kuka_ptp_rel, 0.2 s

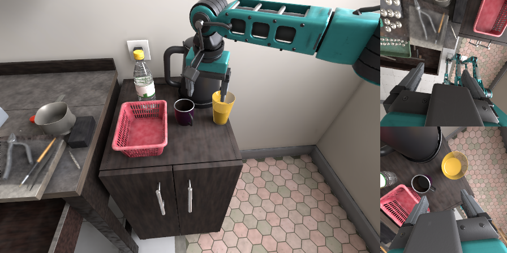R joints 89 20 -91 73 -99 87 -104, 562 -95 162, 14 -6 -99, -37 -93 0, 82. L joints -21 117 36 121 118 -87 44, 344 299 301, 0 0 -100, 0 -100 0, 94. Torso joints 132. Camera 120 -7 487, 69 -6 -72, -9 -100 0

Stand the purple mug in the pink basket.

R: PTP_REL {A1 -1.64, A2 -7.12, A3 -1.78, A4 -8.86, A5 -3.43, A6 -2.15, A7 5.57}
L: PTP_REL {A1 0.07, A2 0.02, A3 0.04, A4 0.07, A5 0.06, A6 -0.03, A7 0.08}
